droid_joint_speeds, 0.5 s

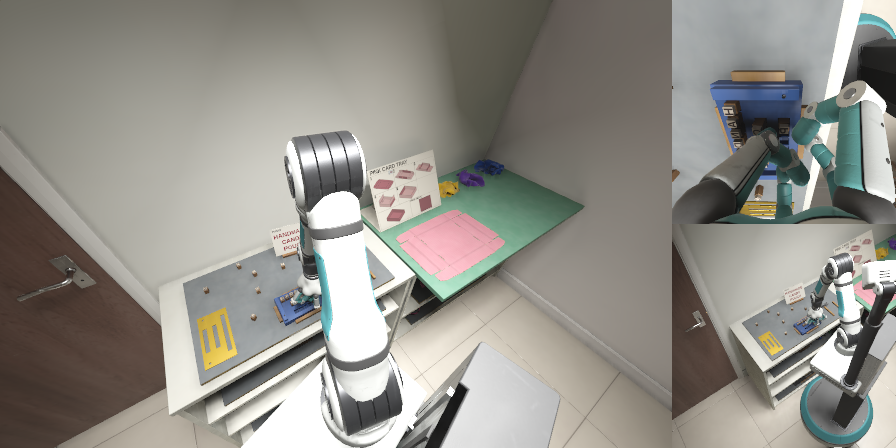R joints 28 25 134 3 21 -142, 387 -169 55, 1 1 -100, -35 94 1, 33, tips 0 28 100, 25 -8 109, 12 14 146, -16 22 108, -18 -4 144. Torso joints 721. Base. Camera -1 126 854, 51 -53 -67, -72 -69 0

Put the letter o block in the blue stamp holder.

[-0.16, -0.09, -0.18, -0.03, 0.27, 0.14, 0.79, 0.000, 0.000, 0.000, 0.000, 0.000, 0.000, -0.002, 0.000, 0.002, 0.000, 0.000, 0.000, 0.014, -0.003, 0.001, 0.000, 0.000, 0.000, 0.000]
